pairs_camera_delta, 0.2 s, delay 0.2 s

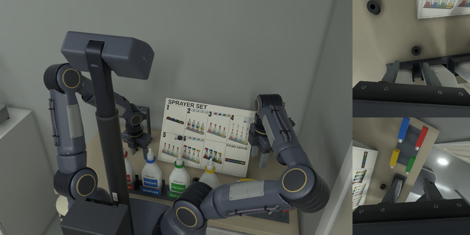R 288 145 1112, 1 82 57, 23 55 -80, 52. L -157 157 1368, 6 76 65, 89 25 -37, 52. Base. Camera 1891, -1 -82 -57

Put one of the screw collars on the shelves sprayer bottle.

R: position x=+0 y=+0 z=+0 rotation rx=-0.1 ry=+0.0 rz=+0.0 | L: position x=+24 y=+65 z=+52 rotation rx=-6.0 ry=-4.0 rz=+0.7 | base forward=+0 left=+0 turn_left=+0.0
